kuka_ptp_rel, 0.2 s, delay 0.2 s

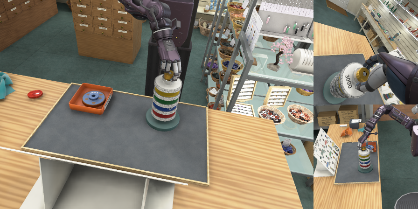R joints 126 22 -117 95 103 -46 36, 533 30 234, -1 0 -100, 81 59 0, 47, tips 13 9 105, 20 69 105, 5 69 105, -8 34 53, -18 33 48. Torso joints 655. Base. Camera 1192 36 661, -75 -4 -66, -14 99 10

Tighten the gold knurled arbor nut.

GRIP(43.2)
SET_thumb({thumb_x 0.2, thumb_y 3.9, thumb_z 0.0})
SET_index({index_x 0.0, index_y -1.8, index_z 0.0})
SET_middle({middle_x 0.0, middle_y -1.9, middle_z 0.0})
